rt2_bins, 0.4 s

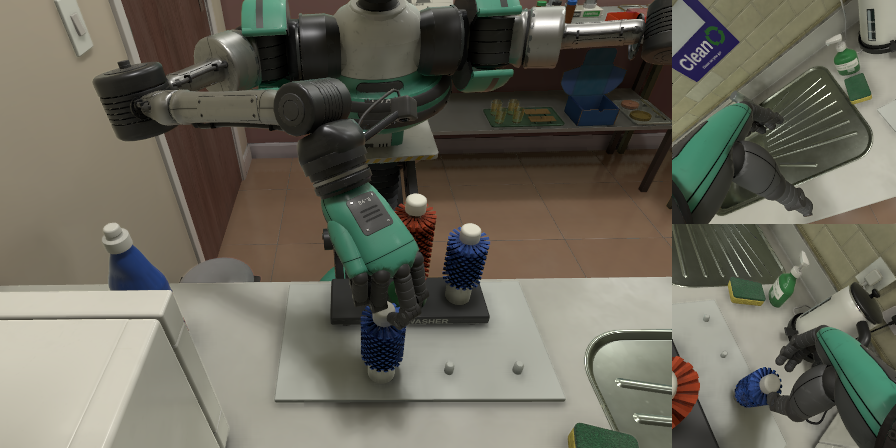R 586 -58 164, -1 1 -100, 87 49 -1, 35, tips 15 22 124, 24 72 125, 6 72 126, -10 40 66, -21 39 59. L 518 354 322, 0 0 -100, -100 0 0, 96, tips 15 12 123, 21 -106 124, 4 -106 125, -13 -107 122, -28 -104 102. Camera 909 -119 546, -76 2 -64, 6 100 -4

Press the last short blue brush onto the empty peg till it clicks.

0 128 127 115 128 128 128 166 128 129 128 128 127 128 128 127 128 128 128 128 128 128 128 128 128 128 128 128 128 0 128 128 128 128 128 128 128 128 128 128 128 128 128 128 128
